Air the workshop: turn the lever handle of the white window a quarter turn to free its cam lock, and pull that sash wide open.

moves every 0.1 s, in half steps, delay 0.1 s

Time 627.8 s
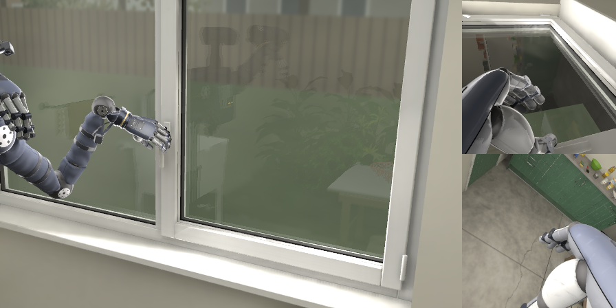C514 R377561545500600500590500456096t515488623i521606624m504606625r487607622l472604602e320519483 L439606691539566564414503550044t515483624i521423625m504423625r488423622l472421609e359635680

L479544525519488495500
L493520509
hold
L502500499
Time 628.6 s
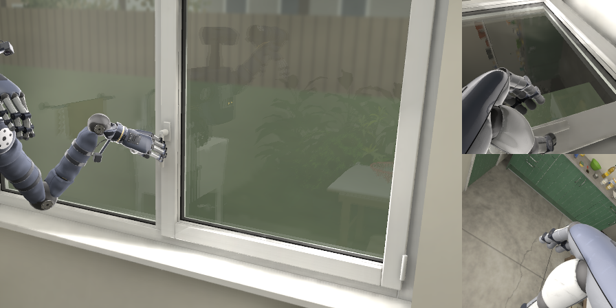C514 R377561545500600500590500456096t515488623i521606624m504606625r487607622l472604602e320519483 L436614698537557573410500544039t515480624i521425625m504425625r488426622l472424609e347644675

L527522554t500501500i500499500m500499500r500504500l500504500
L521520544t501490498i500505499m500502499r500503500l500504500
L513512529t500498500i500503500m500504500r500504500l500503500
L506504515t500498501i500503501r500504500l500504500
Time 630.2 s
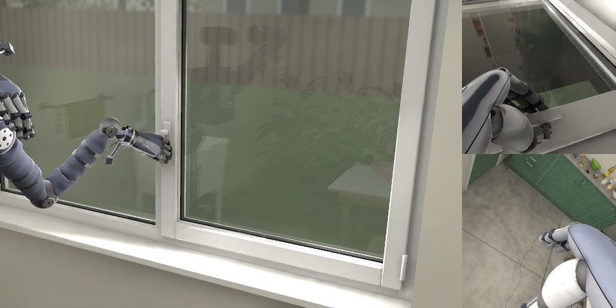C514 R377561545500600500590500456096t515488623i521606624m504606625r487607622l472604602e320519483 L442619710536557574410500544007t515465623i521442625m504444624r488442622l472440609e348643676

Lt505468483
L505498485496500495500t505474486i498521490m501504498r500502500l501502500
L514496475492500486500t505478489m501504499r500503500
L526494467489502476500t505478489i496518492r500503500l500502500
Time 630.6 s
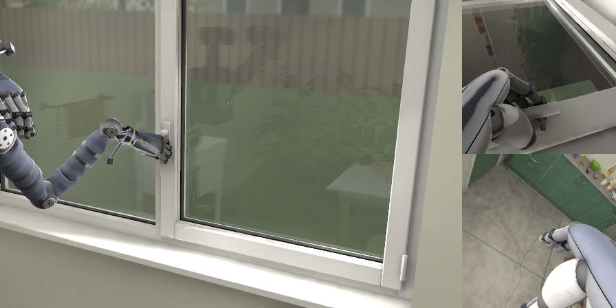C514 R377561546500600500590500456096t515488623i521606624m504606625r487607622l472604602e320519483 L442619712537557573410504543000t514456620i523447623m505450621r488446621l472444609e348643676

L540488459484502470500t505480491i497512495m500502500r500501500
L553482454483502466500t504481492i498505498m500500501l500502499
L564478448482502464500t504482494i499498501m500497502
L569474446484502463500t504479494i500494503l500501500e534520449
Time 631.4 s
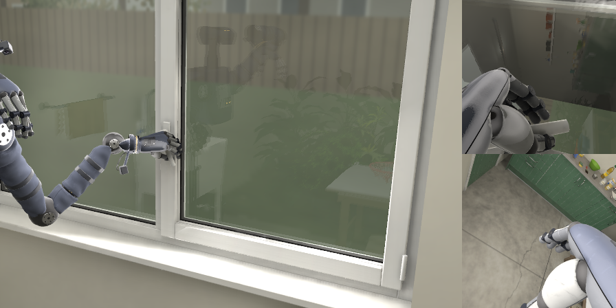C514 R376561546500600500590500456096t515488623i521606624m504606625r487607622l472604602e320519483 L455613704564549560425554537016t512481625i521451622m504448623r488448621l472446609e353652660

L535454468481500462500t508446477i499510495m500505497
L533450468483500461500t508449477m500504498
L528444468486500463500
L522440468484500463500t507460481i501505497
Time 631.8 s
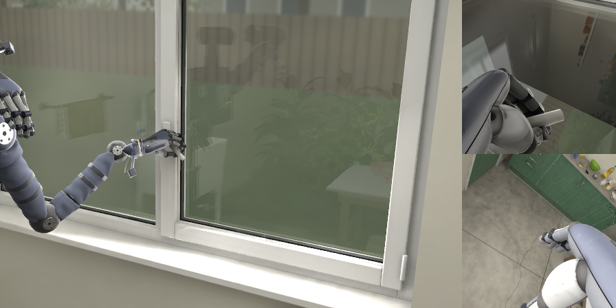C514 R377561547500600499590500456096t515488623i521606624m504606625r487607622l472604602e320519483 L460609703575538554442577528000t513466622i519456620m504454620r488448621l472446609e355655653

L517438470483500461500t506464484i501504498m500499501
L512436474483500461500t506467486i501502499m500498501
L510434475483500461500t505470488i501501499m500497501
L506430476483498461500t504473490i501499500m500497501
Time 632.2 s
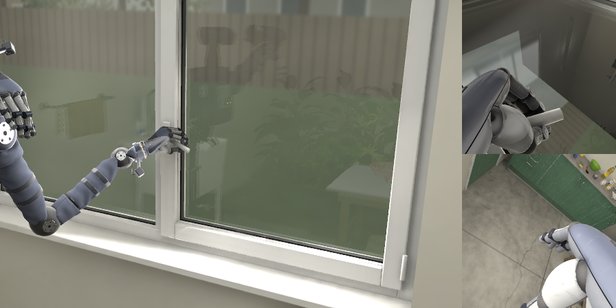C514 R377561547500600499590500456096t515488623i521606624m504606625r487607622l472604602e320519483 L463602701584524549464592517000t514467623i520455620m504453621r488448621l472446609e356656649

L500430478483498461500t504474491
L497432482485498465500t505473490
L495434487488500468500t506468488i500502499
L491440493489500472500t507465487i499503499m500501500
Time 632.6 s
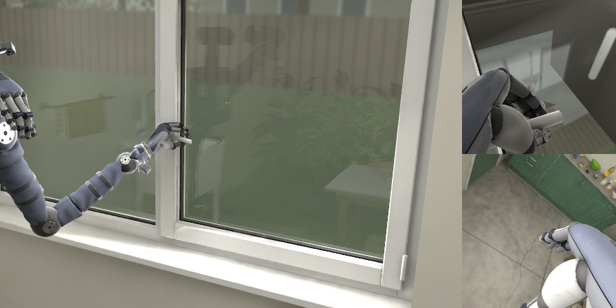C514 R378561546500600500590500456096t515488623i521606624m504606625r487607622l472604602e320519483 L464595700587509548487599505003t512470623i521454620m504451622r488448621l472446609e357656648

L489446493492498479500t508462484i499504498m500502499
L489450487497498486500t507461483i500505497
L485454478501498491500t507462484i500504498
L478454464503496492500
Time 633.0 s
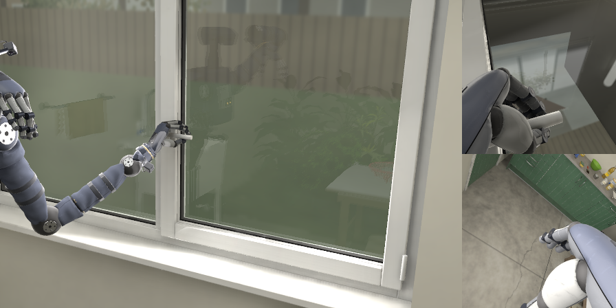C514 R378561547500600500590500456096t515488623i521606624m504606625r487607622l472604602e320519483 L464593700588502548498600500000t511469623i520455620m504452621r488448621l472446609e357655650

L471452445506494493500t508464485i499503498
L464462422506492493500t504482495i500502499
L458480405506490493500t500499500i501500500
L456494390509488495500
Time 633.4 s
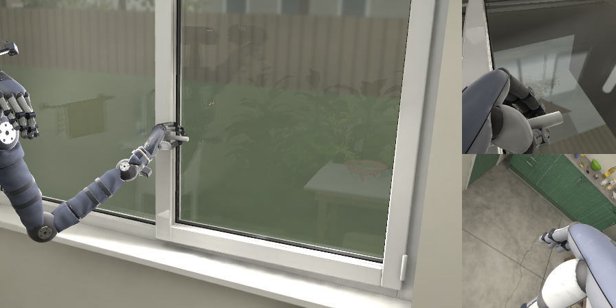C514 R378561547499600499590500456096t515488623i521606624m504606625r487607622l472604602e320519483 L460592692585498552501600503002t510471623i520455620m504452621r488448621l472446609e356658642

L459504385509488496500e464518415
L465510385509488496500
L472508391509488496500
L479506394512488498500i499503498e467506442
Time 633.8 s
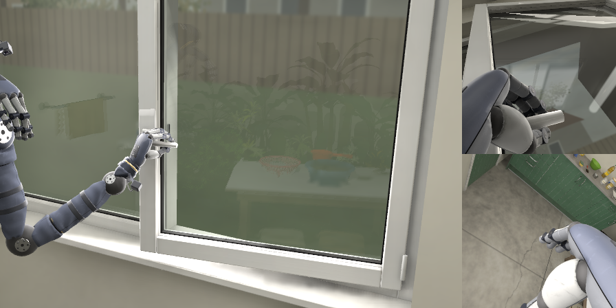C514 R377561544500600500590500456096t515488623i521606624m504606625r487607622l472604602e320519483 L452593667580491559504599510002t511470623i521453621m504453621r488448621l472446609e349661625

L481502394514488497500t500498500i500501500m500499501e469504469
L484500389514488497500t502497501i500492503m500492503r500493500l499492500e475504490
L488500389514490497500t503497501i501489504m500490503l500494500e485504506
R498498501 L493500390515490499500i500489504m500491503r500494500l500493500e498502511
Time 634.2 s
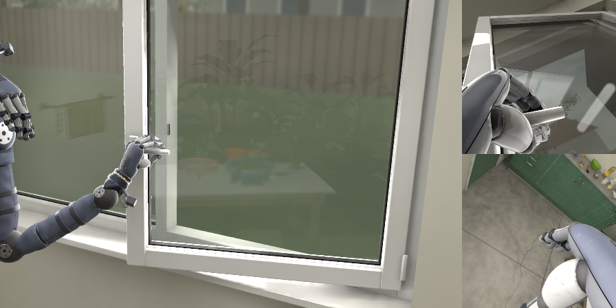C514 R377561545500600500590500456096t515488623i521606624m504606625r487607622l472604602e320519483 L448593644574484565504598520003t512467624i521451622m504448623r488444621l472442609e343662616

L496500393513490500500t503498500e510500515
L500500397513490500500e519498512
L502498403512492498500t503496499e528496507
L503498411510492498500e534494504
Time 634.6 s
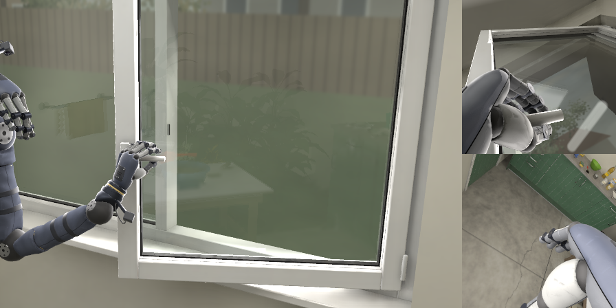C514 R377561545500600500590500456096t515488623i521606624m504606625r487607622l472604602e320519483 L447593622569477569503596529010t514468625i521443625m504441625r488440621l472438609e344662618

L503498422507492502500t501497500e537492503
L505500434507492502500t501497500e537492501
L506500447504494500500t500499500e535492497
L505498457504496499500e532492499
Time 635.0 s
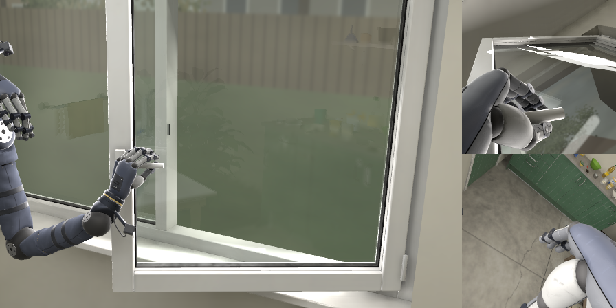C514 R377561544500600500590500456096t515488623i521606624m504606625r487607622l472604602e320519483 L448593606564473572500594535008t515465624i521443625m504441625r488440621l472438609e352661618

L506498464502498499500t499500500e531490503
L504502471503498501500t499509500i500491500m500491500r500491500l500491500e526492505
L504508477t500520499i500482500m500482500r500483500l500486500e517494506
L501508487502500499500i500483500l500486500e510496505
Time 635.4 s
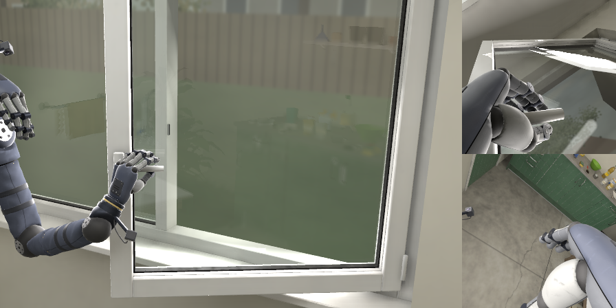C514 R377561545500600500590500456096t515488623i521606624m504606625r487607622l472604602e320519483 L449593598562472573499593536018t514470624i521438625m504436625r488435621l472433609e358659618

L500502496t501510500l500491500e505498502
L500500500500500500500t500502500r500497500e503500501
hold
Lt500499500
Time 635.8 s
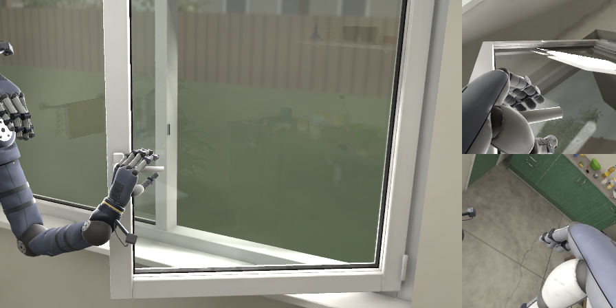C514 R377561545500600500590500456096t515488623i521606624m504606625r487607622l472604602e320519483 L450594597561472574499593537045t515484624i521424625m504424625r488423621l472421609e359658618

L491500482e504498499
L475504452e512496498
L450508440497504499500e510496509
L421512444496508495500e502500527
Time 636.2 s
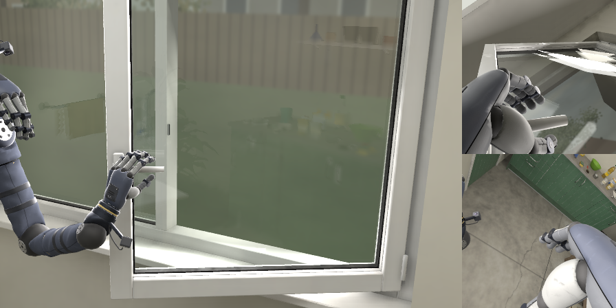C514 R377561545500600500590500456096t515488623i521606624m504606625r487607622l472604602e320519483 L446595591562472573499593536045t515483624i521424625m504423625r488423621l472421609e361658618

L400512467495512493500e492504548
L389510495493516494500e469512554
L389506523491518493500e443516558
L395504544490520491500e427514568
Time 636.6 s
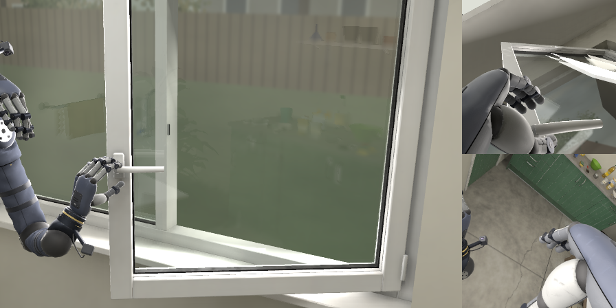C514 R377561545500600500590500456096t515488623i521606624m504606625r487607622l472604602e320519483 L425597585568472568507595532045t515483624i521424625m504423625r488423621l472421609e358659626

L410504566492522490500e433504594
R500500500 L425504586492522490500e446488617
L449506603490522491500e458468633
L473508615489522493500e470446642
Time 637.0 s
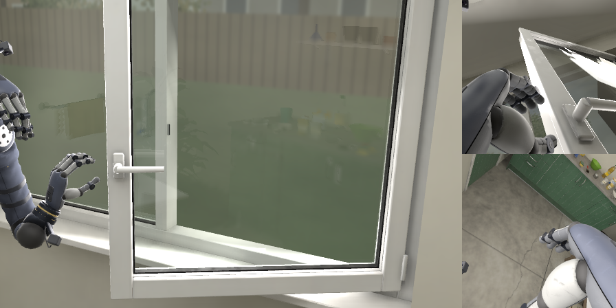C514 R377561545500600500590500456096t515488623i521606624m504606625r487607622l472604602e320519483 L407598599577472557517596524045t515483624i521424625m504423625r488423621l472421609e344660646

L499510616489522493500
L521512612492522495500
L546510598492522495500
L569508581490524497500e527418582
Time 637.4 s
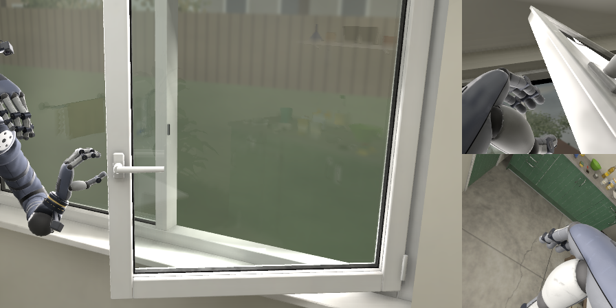C514 R377561545500600500590500456096t515488623i521606624m504606625r487607622l472604602e320519483 L408601623585472545524596514045t515483624i521424625m504423625r488423621l472421609e339645675

L574504549491522499500e535444547
L566498511494518500500e535478513
L546496485496512501500e526504490
L522496473499510503500e518510485
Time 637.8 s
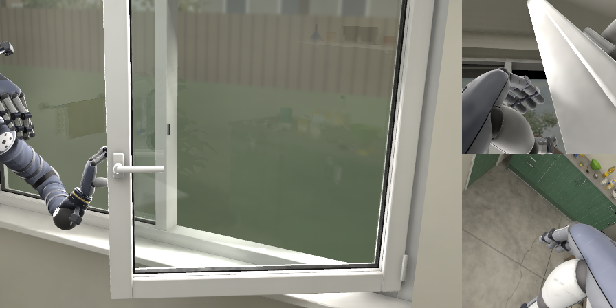C514 R377561545500600500590500456096t515488623i521606624m504606625r487607622l472604602e320519483 L423602630591473533526596505045t515483624i521424625m504423625r488423621l472421609e345633686

L506498464501508502500e511514485
L499498458505508502500
L500500449507510502500
L501500435510512503500
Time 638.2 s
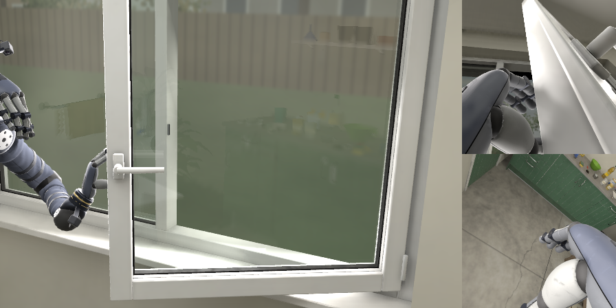C514 R377561546500600500590500456096t515488623i521606624m504606625r487607622l472604602e320519483 L425602622593475527525597505045t515483624i520424625m504423625r488423621l472421609e349636683

L503498424511512502500i502500500
L504498415511512502500i502500500
L508500407513512501500i502499501
L510500402514512503500e533532445
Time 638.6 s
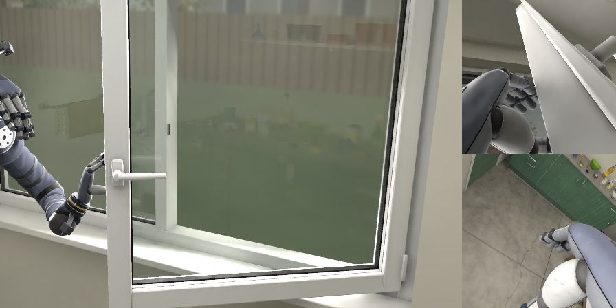C514 R377561545500600500590500456096t515488623i521606624m504606625r487607622l472604602e320519483 L426601606595475517524597510045t515483624i521424625m504423625r488423621l472421609e352642676

L513500399514510503500e536530437
L517500397513510501500i500501500
L521500398513508501500
L521500398514506503500
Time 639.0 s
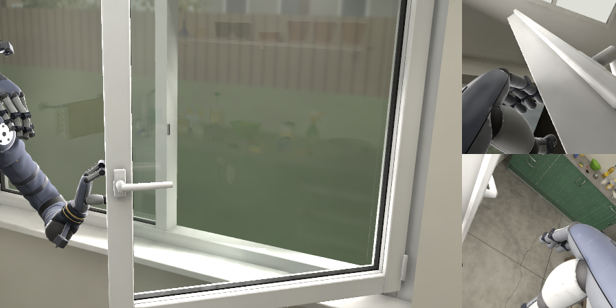C514 R377561545500600500590500456096t515488623i521606624m504606625r487607622l472604602e320519483 L429601584596475508523596517045t515483624i522423626m504423625r488423621l472421609e359649661

L524500399514504503500
L528500400515504501500i500501500e538508424
L531498401513504501500e538502424
L534500402514502503500e532498422
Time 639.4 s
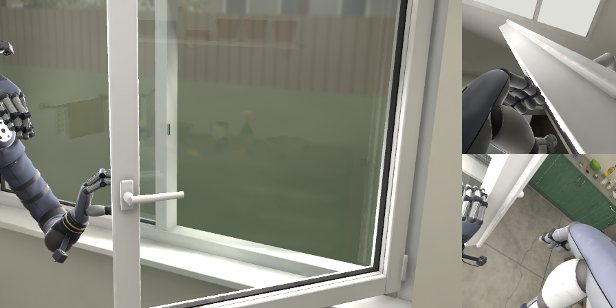C514 R377561545500600500590500456096t515488623i521606624m504606625r487607622l472604602e320519483 L435601562597475504523594527045t515483624i521424626m504423625r488423621l472421609e366653644

L536500403514502503500
L538500402515502505500
L541500403515502505500i500500499
L543500409515502505500e538474430
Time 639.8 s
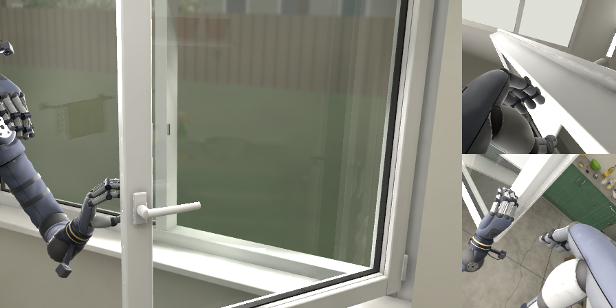C514 R377561545500600500590500456096t515488623i521606624m504606625r487607622l472604602e320519483 L444601541598478501520591536045t515483624i521424626m504423625r488423621l472421609e373652626

L543498415515500505500e538470436
L543498422514500508500i500499500e529470436
L543500426514502508500
L542498431514502508500
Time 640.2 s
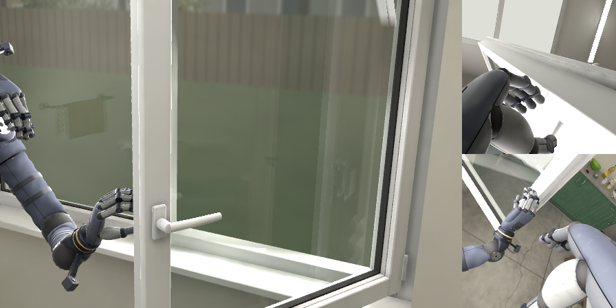C514 R377561545500600500590500456096t515488623i521606624m504606625r487607622l472604602e320519483 L453601523598482499516588545045t515483624i521424625m504423625r488423621l472421609e380646611

L540498436512502508500
L539498440512504508500
L541500444512504508500
L540498448512504508500
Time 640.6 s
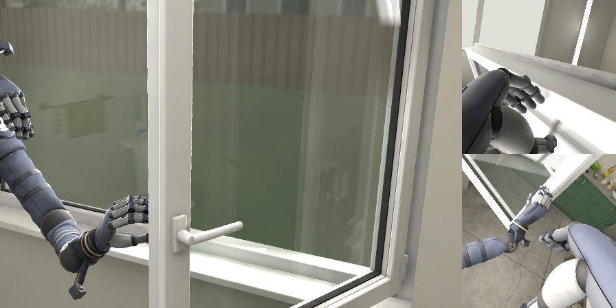C514 R377561545500600500590500456096t515488623i521606624m504606625r487607622l472604602e320519483 L462601508599488495513584553045t515483624i521423625m504423625r488423621l472421609e384639599

L536498454511504511500
L534498459511504511500e520460469
L531500463510504509500e525456476
L530498465507504508500e526452477
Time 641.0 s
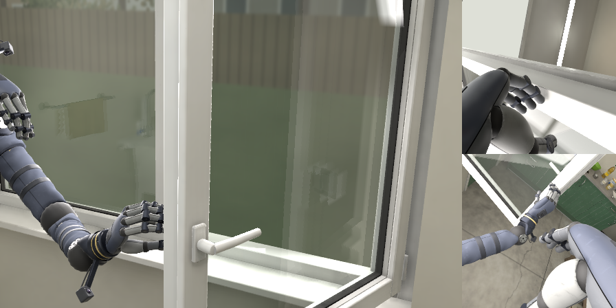C514 R377561545500600500590500456096t515488623i521606624m504606625r487607622l472604602e320519483 L470601498600495492509580559045t515483624i521423625m504423625r488423621l472421609e388631590

L528500468507504508500e522454479
L526498473507504508500e518456480
L523500476507504508500e513462482
L518498478507504506500e510466481
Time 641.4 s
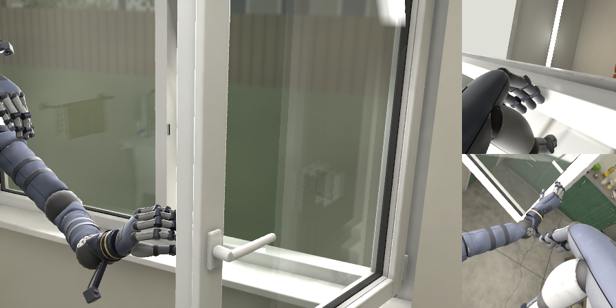C514 R377561545500600500590500456096t515488623i521606624m504606625r487607622l472604602e320519483 L476601491599501490506577563045t515483624i521423625m504423625r488423621l472421609e392621585

L514498482505504507500e507472485
L513498484504502505500e505472485
L509498490
L505500496501500502500
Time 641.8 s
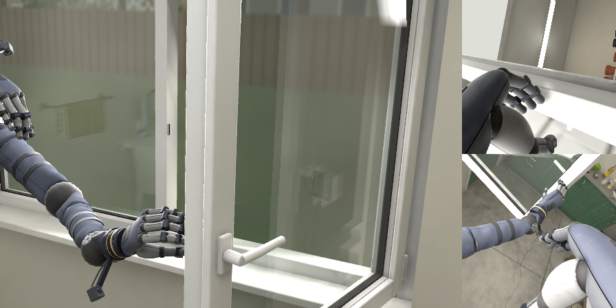C514 R377561545500600500590500456096t515488623i521606624m504606625r487607622l472604602e320519483 L479601488599505488504575566045t515483624i521423625m504423625r488423621l472421609e394614581

hold
hold
L495498504t500501500i500499500m500498500r500498500l501498500
L474498523t500510500i500490500m500490500r500490500l500490500e514526544
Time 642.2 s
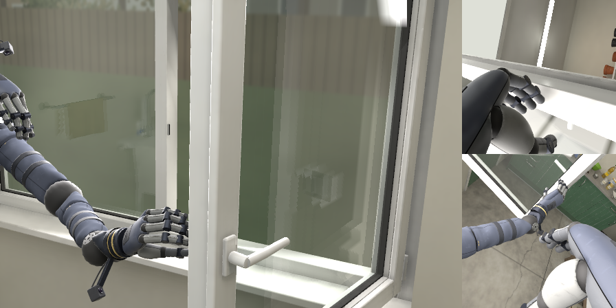C514 R377561545500600500590500456096t515488623i521606624m504606625r487607622l472604602e320519483 L479601487599506488504575566045t515483624i521423625m504423625r488423621l472421609e394613581

L450498544t500518500i500482500m500482500r500482500l500484497e518550577
L430498565t500522500i499480501m500477500r500478500l500481494
L421494575t500520499i500481499m500480500r500481500l501489495
L424494571
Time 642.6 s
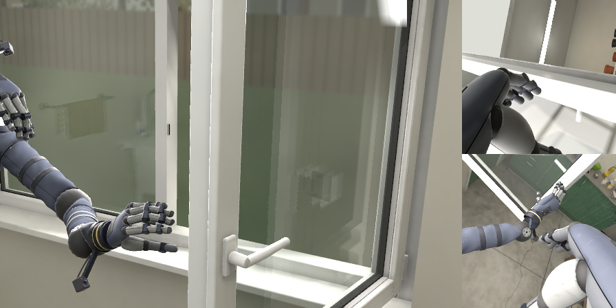C514 R377561545500600500590500456096t515488623i521606624m504606625r487607622l472604602e320519483 L468601497599506487504575566087t515504624i521402626m504401625r488401622l473403606e396623594

L435496559l499494497
L461498534
hold
hold
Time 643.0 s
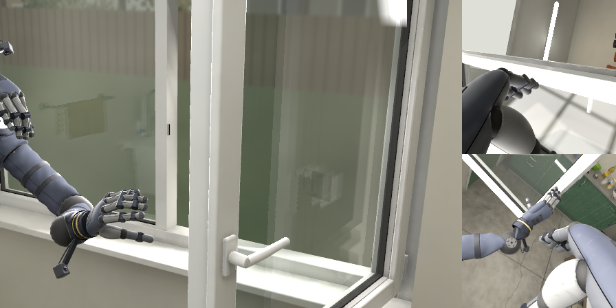C514 R377561545500600500590500456096t515488623i521606624m504606625r487607622l472604602e320519483 L456600507599506487504575566096t515512623i521394624m504394625r488394622l472396602e394632607

hold
hold
hold
hold
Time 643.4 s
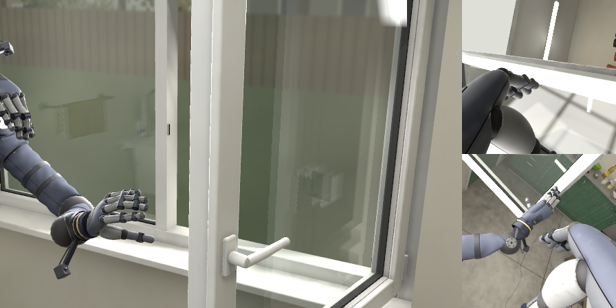C514 R377561545500600500590500456096t515488623i521606624m504606625r487607622l472604602e320519483 L457600507599506488504575566096t515512623i521394624m504394625r488394622l472396602e394632607

hold
hold
hold
hold
L498500501
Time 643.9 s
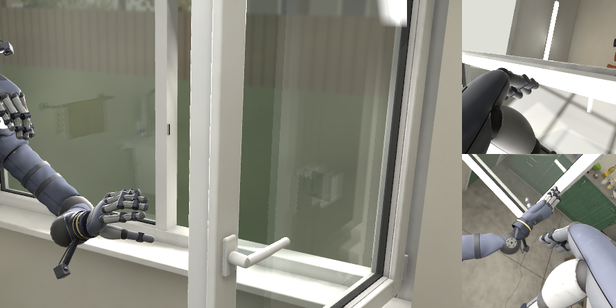C514 R377561545500600500590500456096t515488623i521606624m504606625r487607622l472604602e320519483 L457600507599506488504575566096t515512623i521394624m504394625r488394622l472396602e394632607

hold
hold
hold
hold
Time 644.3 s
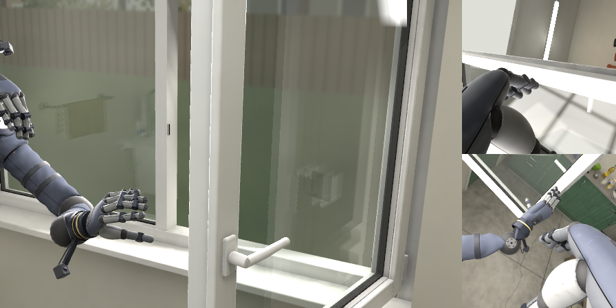C514 R377561545500600500590500456096t515488623i521606624m504606625r487607622l472604602e320519483 L457600507599506488504575566096t515512623i521394624m504394625r488394622l472396602e394632607

done
